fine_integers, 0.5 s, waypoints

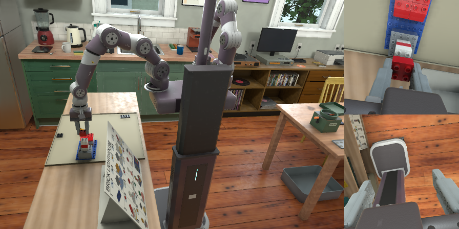R 303 -171 304, 0 0 -100, 0 -100 0, 94. L -50 577 159, 0 0 -100, -9 -100 0, 30. Base. Camera -1125 496 866, 82 -28 -50, -28 -96 8
30267,-17136,30357,31408,-2,-14,9400,-5027,57741,15919,-31340,1378,7,3038,0,0,0

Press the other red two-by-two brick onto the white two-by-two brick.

30263,-17113,30362,31399,-1,-13,9400,-4964,57528,13383,-31343,1515,1,1,6,6,-4
